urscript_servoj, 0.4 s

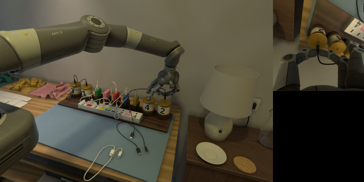R joints 5 82 -58 47 -82 -81 43, 801 -285 175, 23 9 -97, -36 93 0, 3, tips 0 -16 159, 30 94 176, 0 10 161, -30 95 176. Torso joints 975. Base. Camera -74 -423 627, 84 30 -45, 36 -93 4
servoj([0.0814, 1.4262, -1.0131, 0.8153, -1.4303, -1.4113, 0.7480])
rq_move(250)
set_thumb([0.000, -0.016, 0.159])
set_index([0.030, 0.094, 0.176])
set_middle([0.000, 0.010, 0.161])
set_ring([-0.030, 0.095, 0.176])
set_torso([0.975])
set_base([0.000, 0.000, 0.0000])

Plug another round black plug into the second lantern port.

servoj([0.0825, 1.4315, -1.0119, 0.8170, -1.4287, -1.4053, 0.7412])
rq_move(255)
set_thumb([0.000, -0.008, 0.155])
set_index([0.030, 0.095, 0.176])
set_middle([0.000, -0.001, 0.154])
set_base([0.000, 0.000, -0.0003])
